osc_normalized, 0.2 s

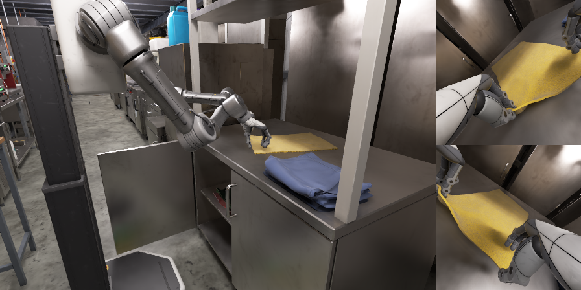R 678 -81 900, 4 -1 -100, 97 -23 4, 48, tips 13 19 134, 25 83 135, 6 83 135, -11 84 131. L 771 130 901, 3 -1 -100, -90 43 -4, 0, tips 17 -43 134, 26 -53 135, 9 -54 136, -11 -51 131. Base. Camera 19 -987 1280, 42 85 -32, 89 -45 -2

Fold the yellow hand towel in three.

[0.006, 0.003, -0.042, 0.000, 0.000, 0.000, 0.07, 0.000, 0.000, 0.000, 0.000, 0.000, 0.000, 0.000, 0.000, 0.000, 0.000, 0.000, 0.000, 0.000, 0.000, 0.000, 0.000, 0.000, 0.000, 1.00, 0.000, 0.000, 0.000, 0.000, 0.000, 0.000, 0.000, 0.000, 0.000, 0.000, 0.000, 0.000, 0.000, 0.000, 0.000]
